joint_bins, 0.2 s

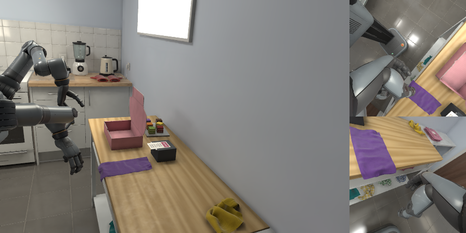R joints 103 60 -96 117 -99 80 -58, 453 -71 872, -11 20 -97, 73 -65 -22, 65, tips 17 8 125, 27 88 125, 6 91 125, -17 92 121. L joints 146 78 -109 133 124 -75 -109, 455 125 1076, 75 -1 -66, 66 -3 76, 34, tips 17 -21 124, 26 -71 125, 6 -72 125, -15 -72 121. Torso joints 538. Base. Camera 672 -1138 1478, 21 92 -32, 98 -19 9

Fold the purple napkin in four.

125 131 128 119 137 133 139 166 128 137 129 128 123 128 128 127 128 128 127 128 131 125 122 132 123 137 132 90 128 128 128 128 128 128 128 128 128 128 128 128 128 128 128 128
